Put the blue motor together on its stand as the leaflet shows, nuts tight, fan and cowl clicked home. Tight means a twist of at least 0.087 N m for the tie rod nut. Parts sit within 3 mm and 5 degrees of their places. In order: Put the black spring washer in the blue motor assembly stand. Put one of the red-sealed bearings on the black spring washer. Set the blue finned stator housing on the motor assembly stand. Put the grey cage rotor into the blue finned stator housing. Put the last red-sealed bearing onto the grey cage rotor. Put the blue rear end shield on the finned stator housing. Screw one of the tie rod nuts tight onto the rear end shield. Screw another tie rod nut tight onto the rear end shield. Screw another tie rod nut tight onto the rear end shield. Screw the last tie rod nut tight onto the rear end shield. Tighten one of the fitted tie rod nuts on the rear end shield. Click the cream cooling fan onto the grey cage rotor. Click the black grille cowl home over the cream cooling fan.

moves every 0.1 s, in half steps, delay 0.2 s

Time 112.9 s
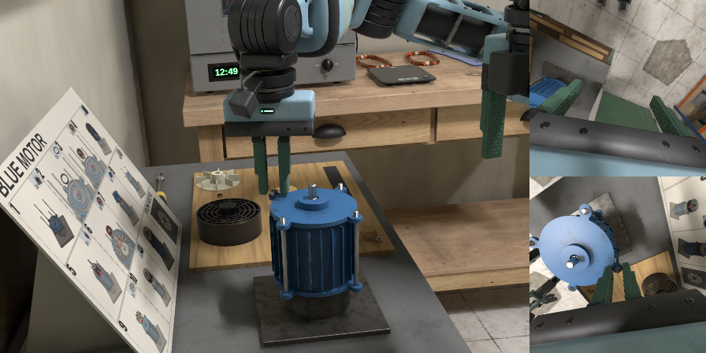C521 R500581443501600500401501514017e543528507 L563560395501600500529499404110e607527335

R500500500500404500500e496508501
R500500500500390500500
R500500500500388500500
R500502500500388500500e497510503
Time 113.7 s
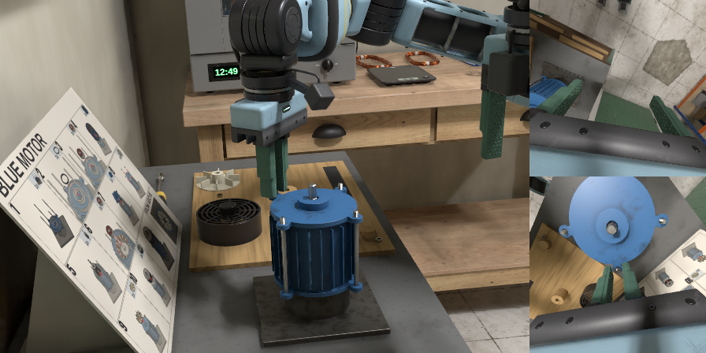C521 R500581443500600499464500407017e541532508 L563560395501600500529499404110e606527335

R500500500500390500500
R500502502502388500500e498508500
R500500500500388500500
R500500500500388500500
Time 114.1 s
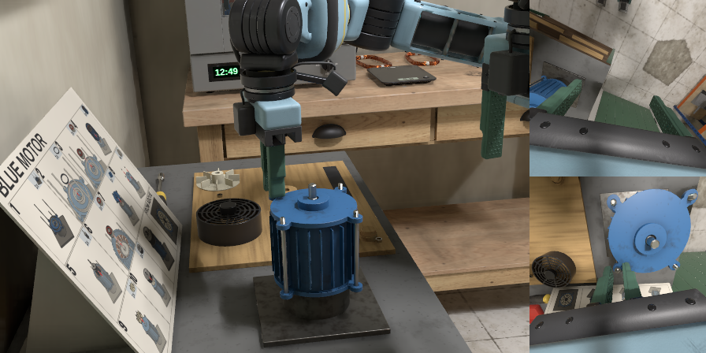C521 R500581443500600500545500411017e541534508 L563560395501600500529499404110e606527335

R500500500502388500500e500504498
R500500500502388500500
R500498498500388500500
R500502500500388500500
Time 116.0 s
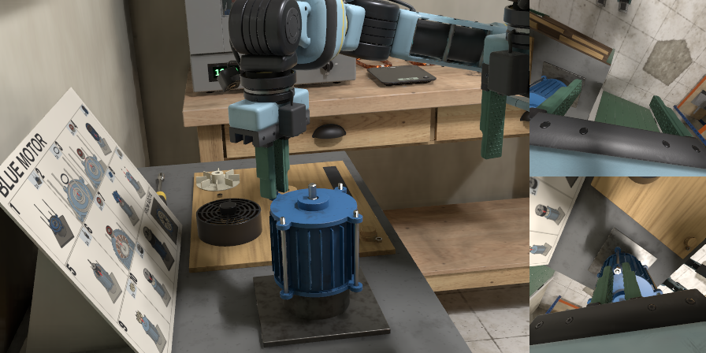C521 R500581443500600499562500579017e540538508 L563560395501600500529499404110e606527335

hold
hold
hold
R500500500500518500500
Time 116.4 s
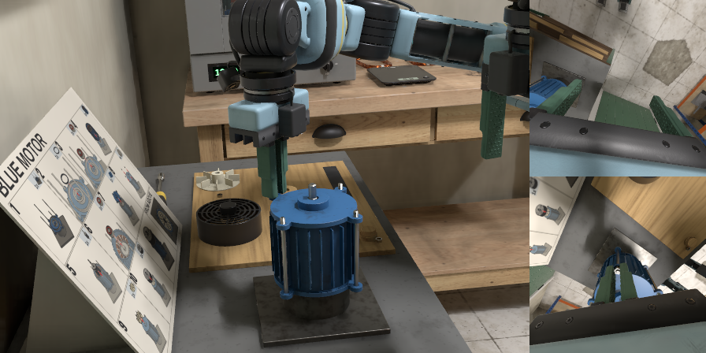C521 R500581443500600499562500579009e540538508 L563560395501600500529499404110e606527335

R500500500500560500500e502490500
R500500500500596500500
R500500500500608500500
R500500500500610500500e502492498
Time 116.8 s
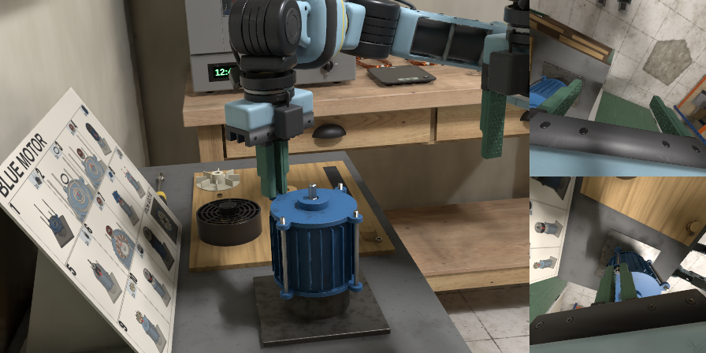C521 R500581443500600499587500548009e540537508 L563560395500600500529499404110e607527335

R500500500500612500500
R500500500500612500500
R500500500500610500500e502492498
R500498500500610500500
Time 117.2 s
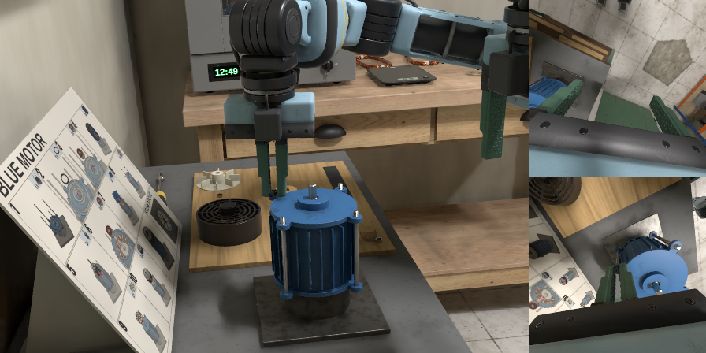C521 R500581443500600500595500468009e540536508 L563560395501600500529499404110e606527335

R500498500500610500500e504488499
R500498500500610500500
R500498500498612500500
R500498500498612500500e502488500
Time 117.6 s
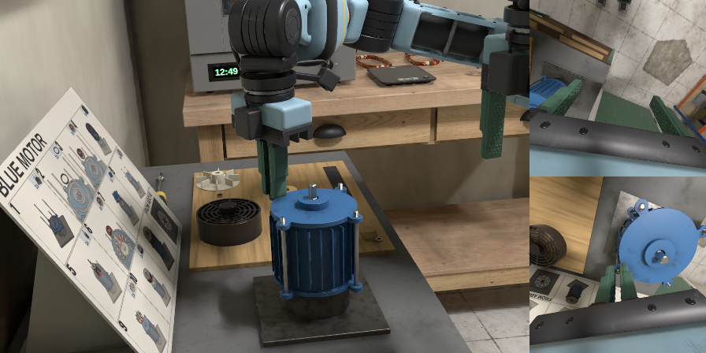C521 R500581443501600500541500409009e541534507 L563560395501600500529499404110e606527335

R500498500500610500500
R500498500500610500500
R500498500500612500500e503488497
R500498500500600502500
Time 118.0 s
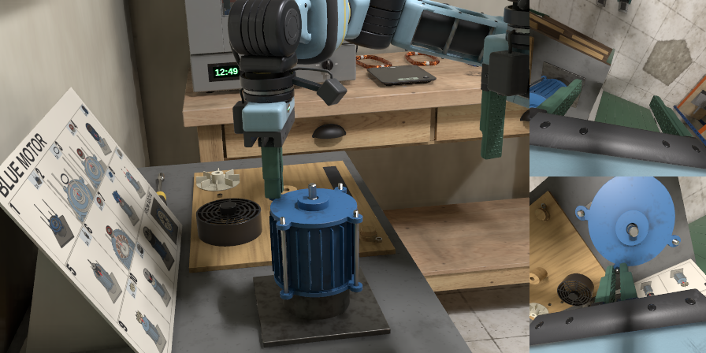C521 R500581443501600500460500408009e541532507 L563560395501600500529499404110e607527335

R500498500500574502500
R500498500500552500500
R500498500500544500500
R500498500500536500500
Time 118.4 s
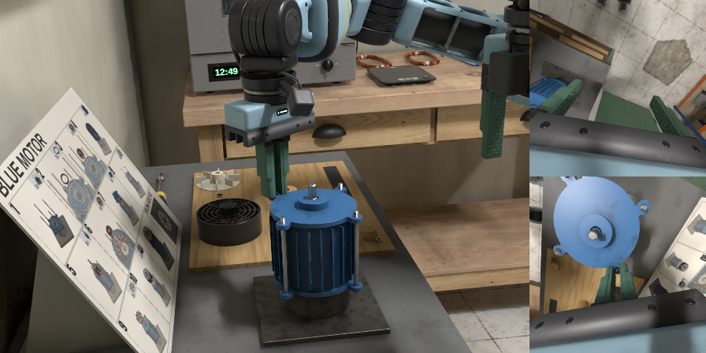C521 R500581443501600500416500446009e542531507 L563560395501600500529499404110e607527335

Re502494498
hold
hold
hold
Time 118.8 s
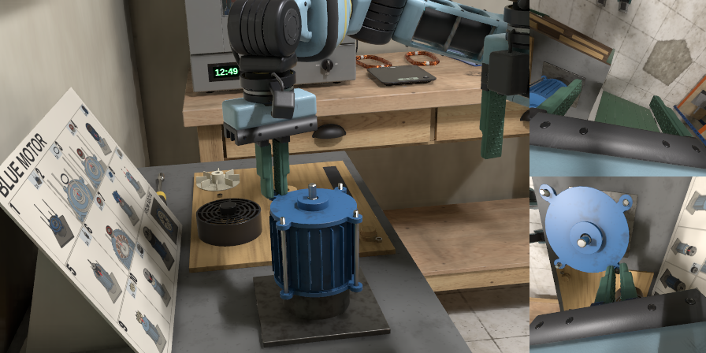C521 R500581443501600500408501460009e542530507 L563560395500600500529499404110e607527335

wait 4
R500496500500502502515
R500496500500502500507
R500498500500500500500
hold
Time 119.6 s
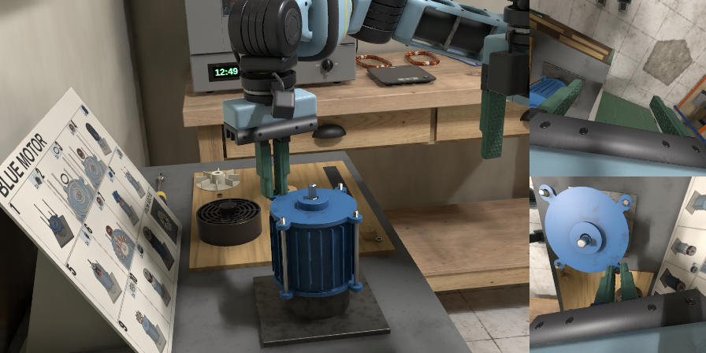C521 R500581443501600500408500461016e542530507 L563560395501600500529499404110e607527335

hold
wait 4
R500502502
hold
R500500500
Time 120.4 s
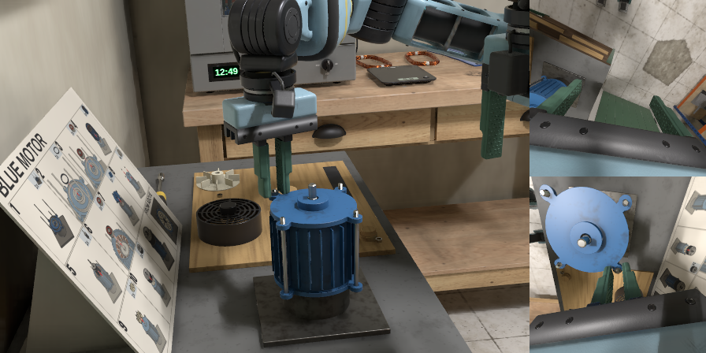C521 R500581443500600500408500460016e542530507 L563560395501600500529499404110e607527335

hold
R500498500500500500505
R500478500
R498454502500498500500
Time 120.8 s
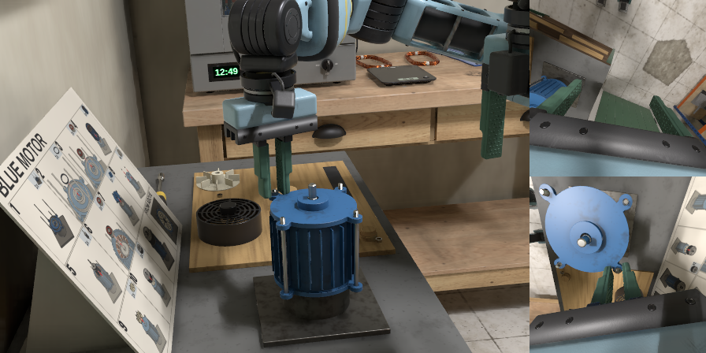C521 R500581443501600500408500460021e542530507 L563560395501600500529499404110e607527335

R490456529500470500500
R477474564500434500500e499494545
R466498589500414498500e495508562
R463516596500406498500e493516565
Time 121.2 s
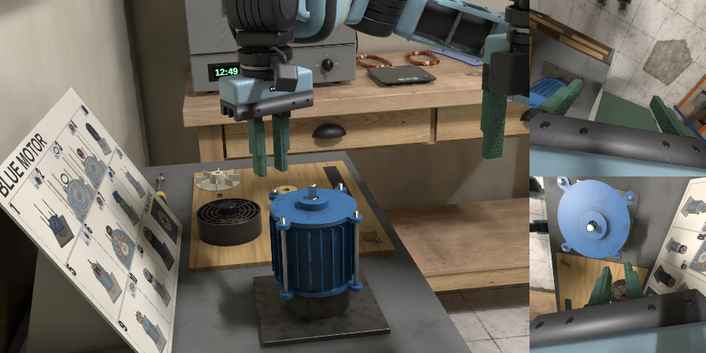C521 R498573450500600500420500440021e543528511 L563560395500600500529500404110e607527335

R463530596500404500500e494524567
R465534593500404500500e497528564
R464536591502406500500e499530555
R464540591502408500500e503530553
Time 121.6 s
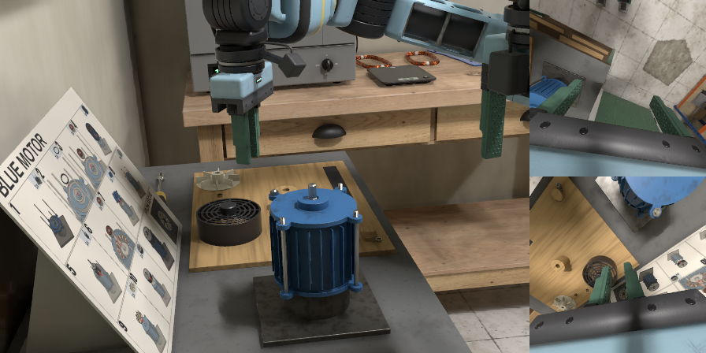C521 R489578470501600499479499402021e542532526 L563560395501600500529499404110e607527335

R466544589500410500500e502530549
R466546589500410500500e503530544
R467548587500412500500e504530540
R469554584500414500500e503532534
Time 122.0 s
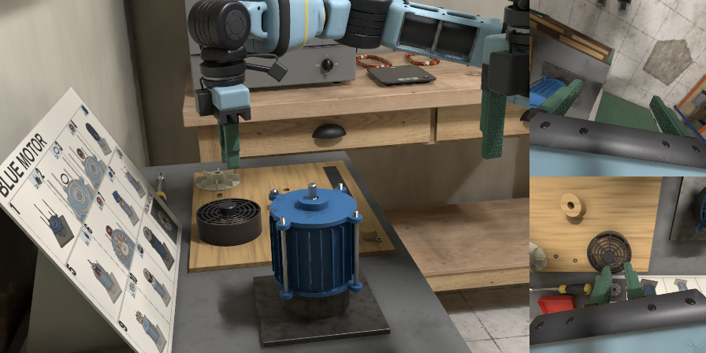C521 R482588490501600500545499411021e542539536 L563560395500600500529499404110e606527335

R468558580500418500500e504530528
R471562576502422500500
R476558562500436502500
R481560547500450502500
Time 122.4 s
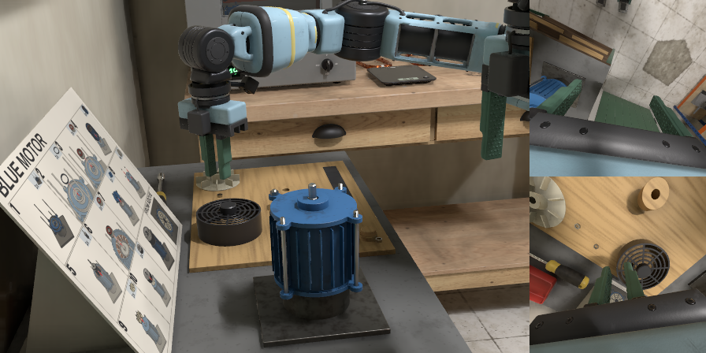C521 R475600507501600500588499453021e542546542 L563560395500600500529499404110e607527335

R488548529500468500500
R495538513500484500500
R497522505
R498508502
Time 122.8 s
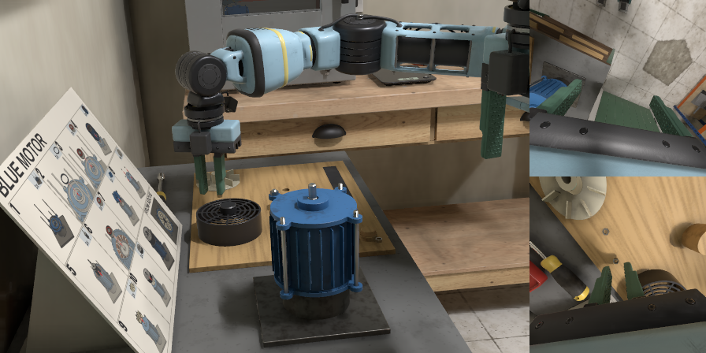C521 R472611514501600499597499477021e542552544 L563560395501600500529499404110e607527335

R500500500
hold
R500500500500498500500
R500508500500478500500
R500516500500456500500
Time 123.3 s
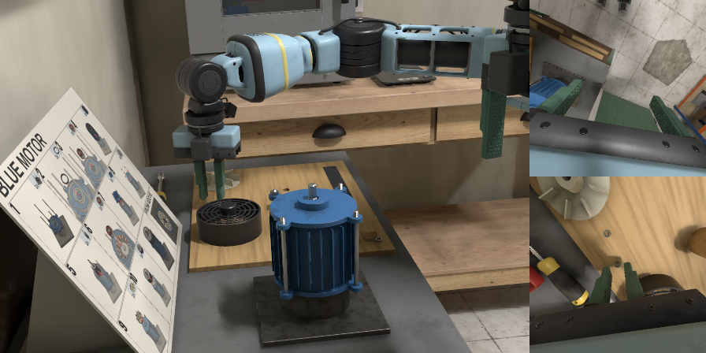C521 R472612515500600499597499477021e542552544 L563560395501600500529499404110e606527335

R500524500500462500500
R498528500500482500500
R500522500
R500508500
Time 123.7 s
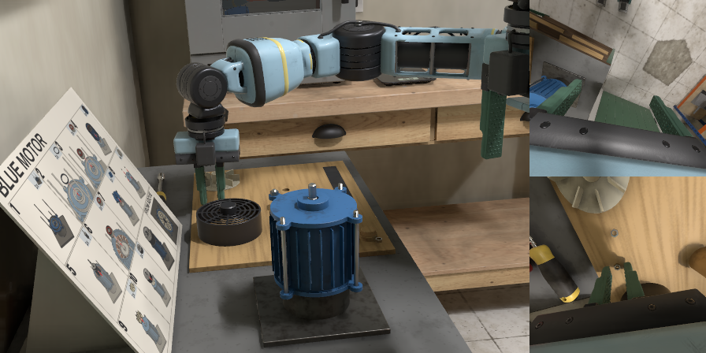C521 R472616515501600499600499501021e542555544 L563560395501600500529499404110e606527335

hold
hold
R500502500502500500487
R500498500
hold
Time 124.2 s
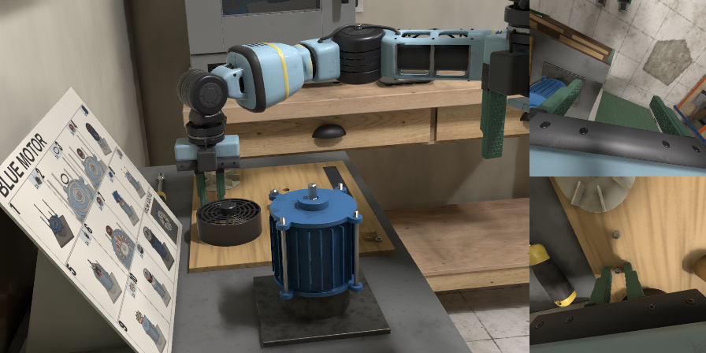C521 R472617515500600499600500502021e542555544 L563560395501600500529499404110e606527335

R500498500
R500498500498500500497
hold
hold
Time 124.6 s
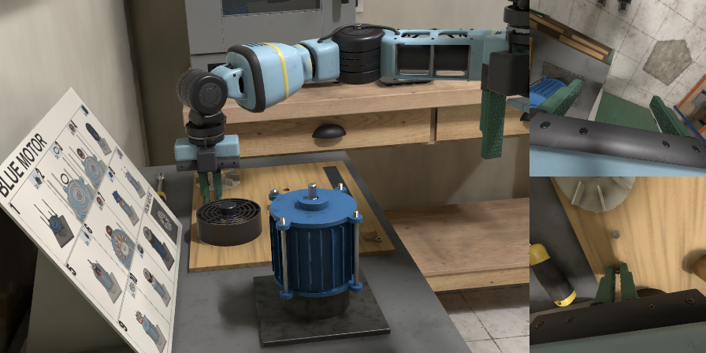C521 R472617515501600500600499502010e542555544 L563560395501600500529499404110e606527335

hold
R502476498
R505448493500496500500e503472503
R515428472500480500500e502456500
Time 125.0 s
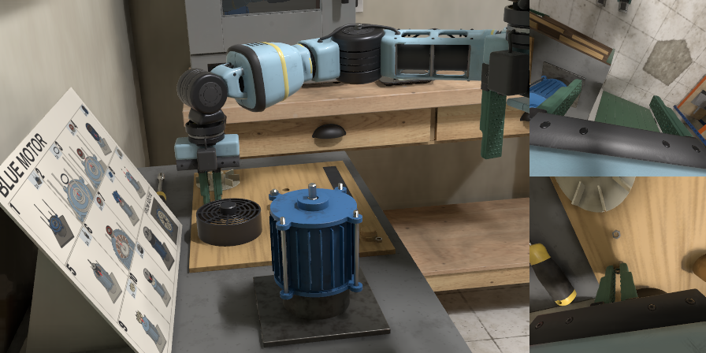C521 R472617515501600499600499502010e542555544 L563560395501600500529499404110e606527335

R528424449502462500500
R536426431502448500500
R543436423500442498500
R546438419500440498500
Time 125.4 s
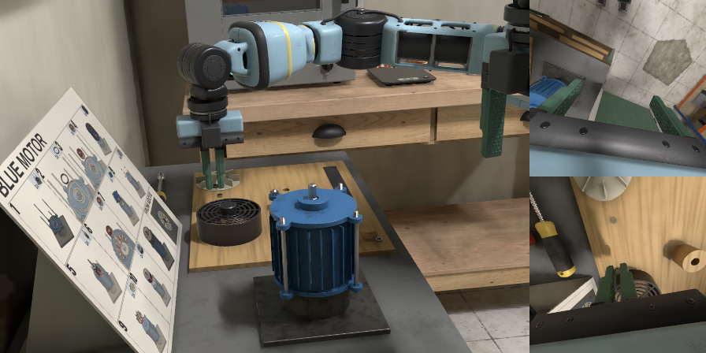C521 R476601507500600500598500521010e543546544 L563560395501600500529499404110e607527335

R548442416500438500500
R547446414500436500500e496468470
R549450412500434498500
R550454410500432498500
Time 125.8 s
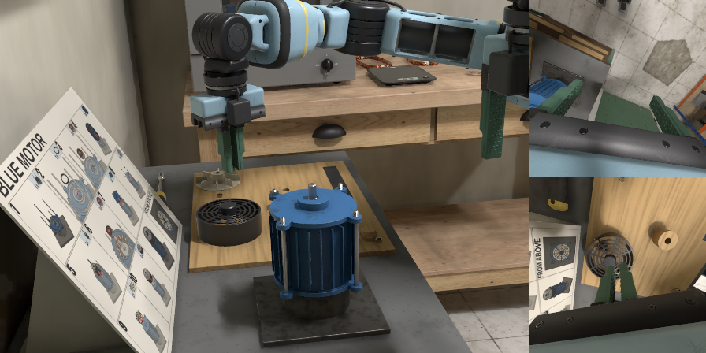C521 R486588490500600500578500563010e543540539 L563560395501600500529499404110e607527335

R550456410500432498500
R550458410498432498500e495474450
R552462409498432500500
R552466407500432500500
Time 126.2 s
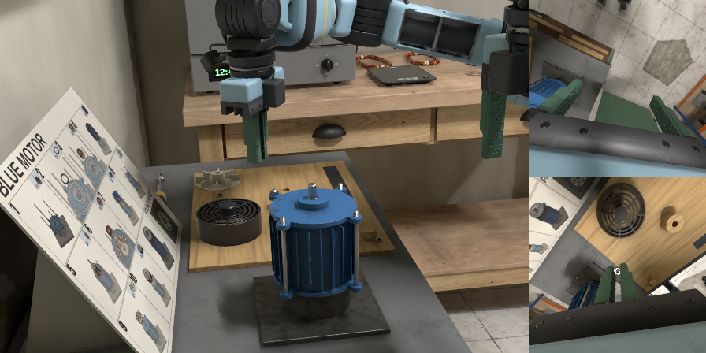C521 R497578470501600500537499593010e541535530 L563560395501600500529499404110e606527335

R551468405500430500500
R551474405500430500500
R553480405500428500500e505484427
R553490405500428498500
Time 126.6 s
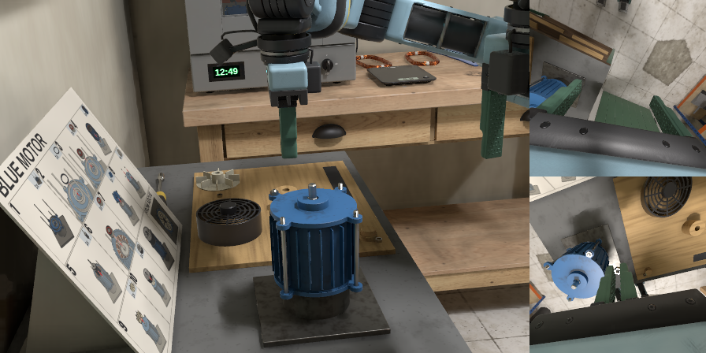C521 R509570450500600500485500599010e541532515 L563560395501600500529499404110e606527335

R552498407500430498500
R544518419500440500500
R536532437498454500500
R521538463498472500500e501512477
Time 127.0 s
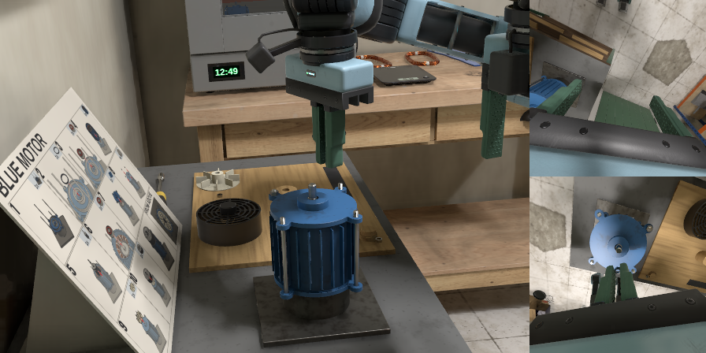C521 R520569430501600500437500578010e543532499 L563560395501600500529499404110e606527335

R509534484498488500500e498510490
R503520497500496500500
R500508500
hold
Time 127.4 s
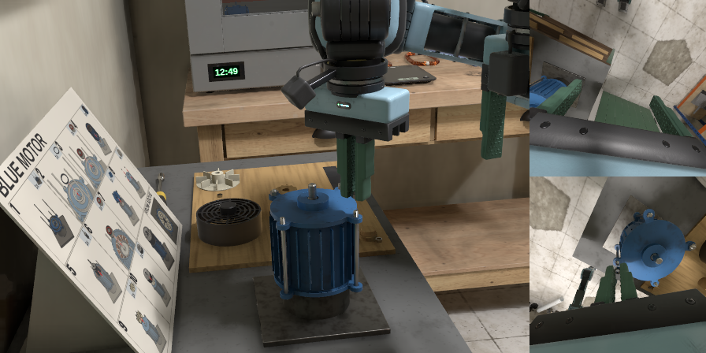C521 R524576423500600500424500565010e543535496 L563560395501600500529499404110e606527335

hold
R500510500
R498518498
R498520500
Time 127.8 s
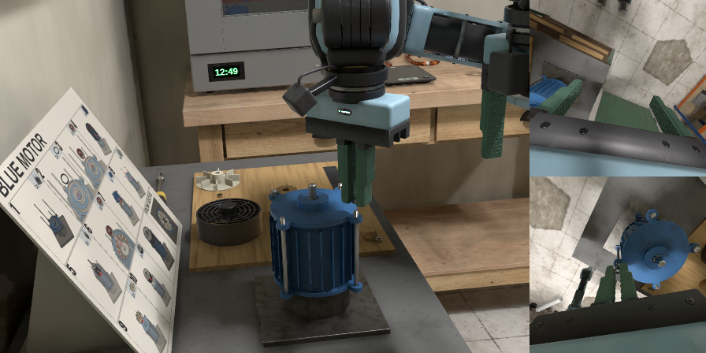C521 R524577423500600500424500565010e543535496 L563560395500600500529499404110e606527335

R500518500
hold
hold
hold
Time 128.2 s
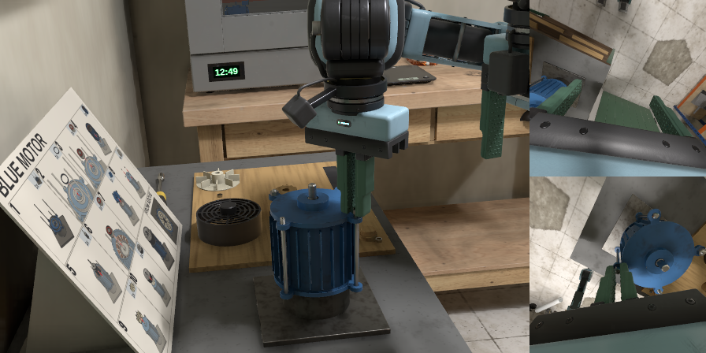C521 R524580423500600500424500565010e542537497 L563560395500600500529499404110e606527335

R500504500500546500500
R502502502498592500500e500488502
R502502502498610500500
R502500502500612500500
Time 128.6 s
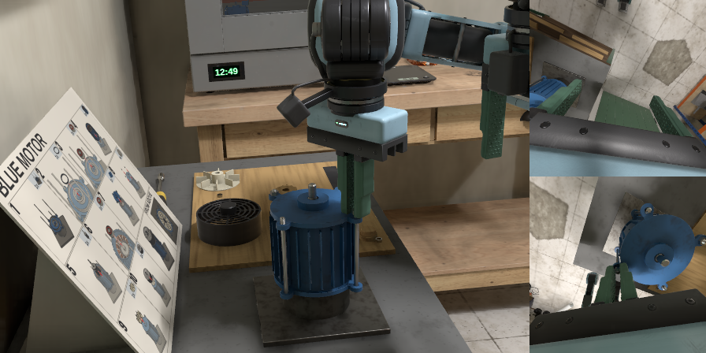C521 R524580423500600500449500586010e542536497 L563560395501600500529499404110e606527335

R502500500500612500500e504486501
R502500500500612500500
R502500500500612498500
R502500500500610498500e503490497
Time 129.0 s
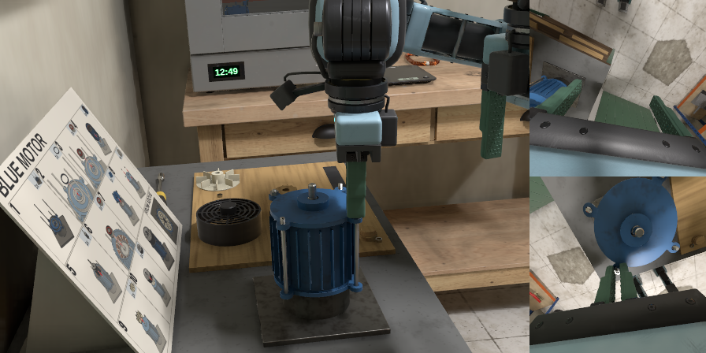C521 R524580423500600500530501596010e543533497 L563560395500600500529499404110e607527335

R502500500500610500500
R502500500500612500500e506484499
R500500500500612498500
R500500500500610500500e507484503
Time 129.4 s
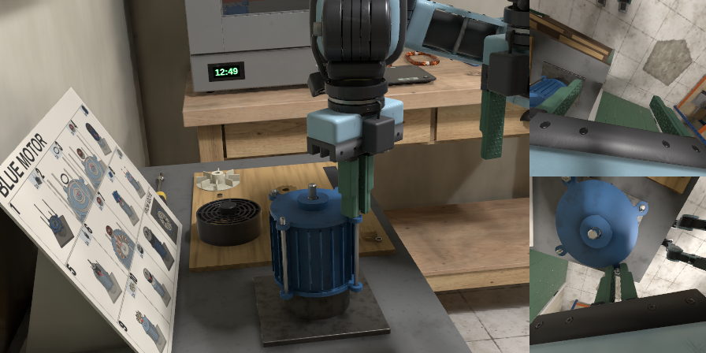C521 R524580423500600500591500542010e544531497 L563560395501600500529499404110e606527335

R500500500500610500500
R500500500500610500500e508480500
R500500500498612500500
R500500500498612500500
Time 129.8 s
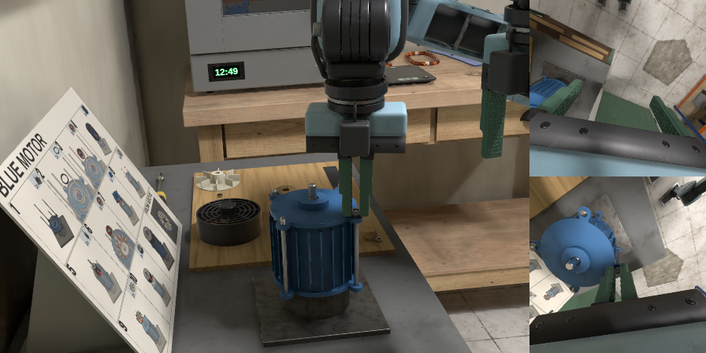C521 R524580423500600500592500462010e545527497 L563560395501600500529499404110e607527335

R500500500500610500500e508484498
R500500500500610500500
R500500500500610500500e511478496
R500500500500610500500
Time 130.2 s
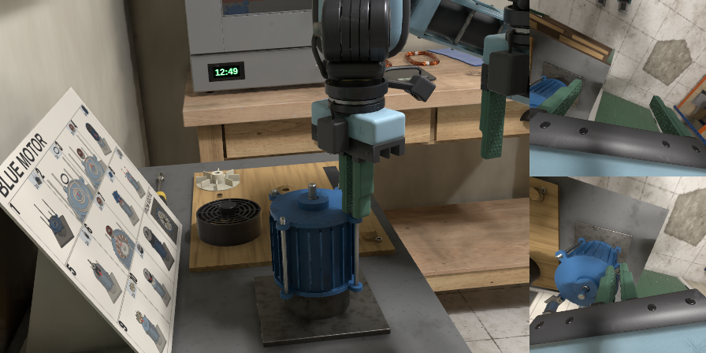C521 R524580423500600500534500406010e546524497 L563560395501600500529499404110e607527335

R500500500500612500500e511480496
R500500500498612500500
R500500502498610500500e513476495
R498500502500610500500
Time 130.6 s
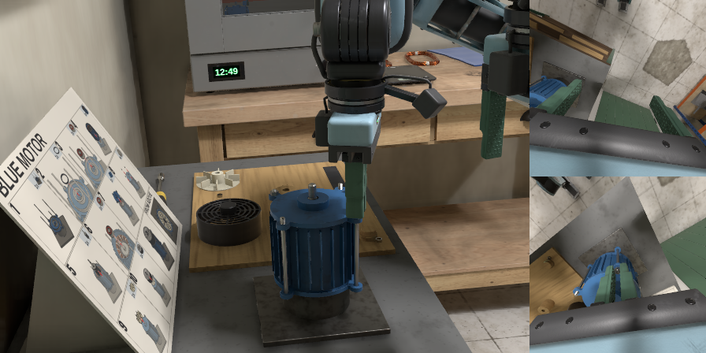C521 R524581423500600500453500412010e549520496 L563560395501600500529499404110e607527335

R498498502500612500500e516476490
R498496502500604500500
R500496502500564500500
R500496502500524502500
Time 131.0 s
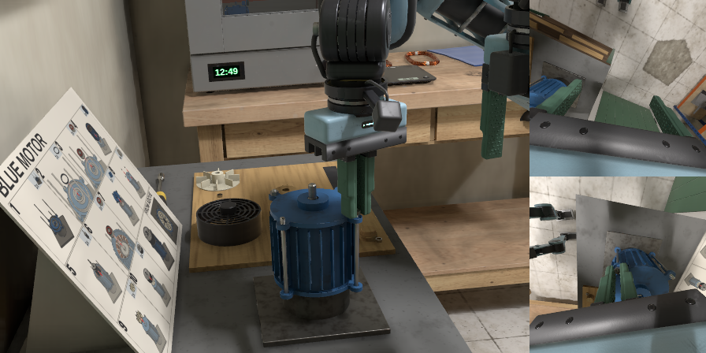C521 R524581423501600499404501473010e552515494 L563560395501600500529499404110e606527335

hold
hold
R500500500
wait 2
R500500502500500500500
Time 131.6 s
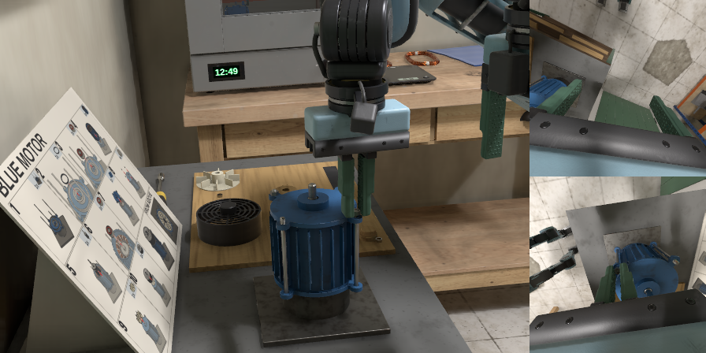C521 R524581423500600499401500483010e552514494 L563560395500600500529499404110e606527335

R500500502500500500507
hold
R500500500500496500500
R500498500500460500500e485520507
R500496500502414500500
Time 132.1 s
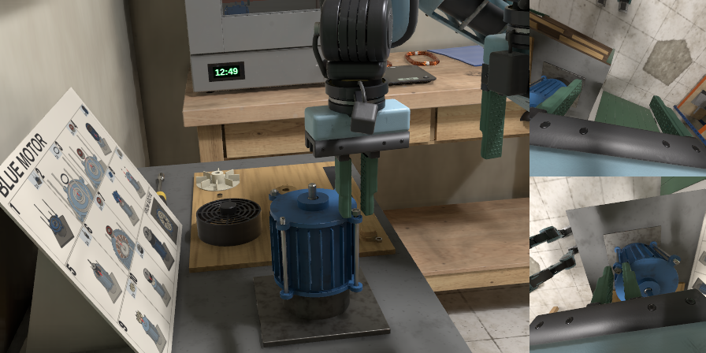C521 R524581423500600500401500483017e552514494 L563560395501600500529499404110e606527335

R498498502502390500500
R500500500500384500500
R500502500500384500500e487522505
R500500500502384500500
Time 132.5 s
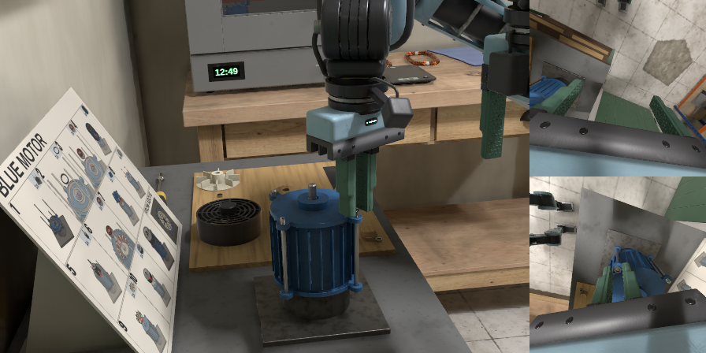C521 R524580424500600500431500428017e548521496 L563560395501600500529499404110e606527335

R500500500502384500500e492518500
R500502500500384500500
R500502500500384500500e492516502
R500500500502384500500
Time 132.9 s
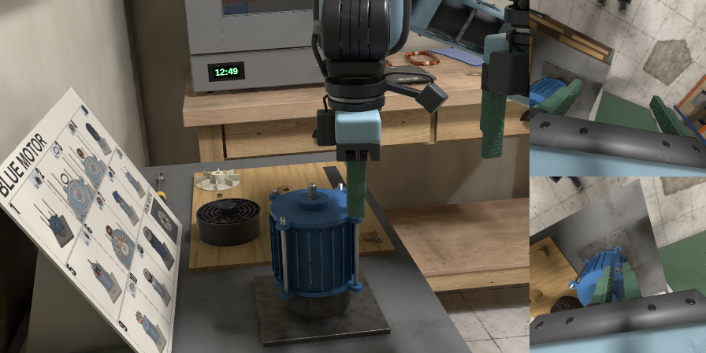C521 R524580423500600500511500401017e546525497 L563560395501600500529499404110e606527335

R500500500502384500500
R502500500500384500500e492518502
R500500500500384500500
R500500500500384500500e495512497
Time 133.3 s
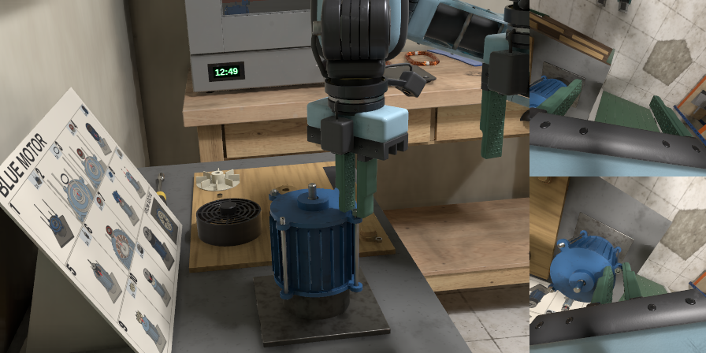C521 R524580423501600500583499444017e544529497 L563560395500600500529499404110e606527335

R500502500500386500500e498504498
R500500500500390500500
R500500500500392500500e498506498
R500502500502388500500
